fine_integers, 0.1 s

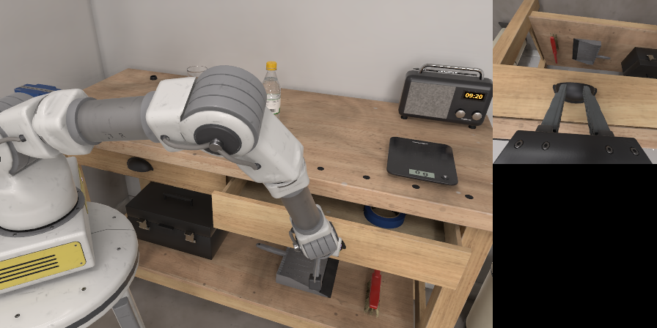R 583 -88 55, 50 49 -71, -71 71 0, 31. Camera 133 -621 699, 35 78 -52, 91 -41 0
58261,-8805,5467,-9210,22145,3720,3144

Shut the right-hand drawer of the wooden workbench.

62031,-4786,4862,-8735,21092,4236,3170
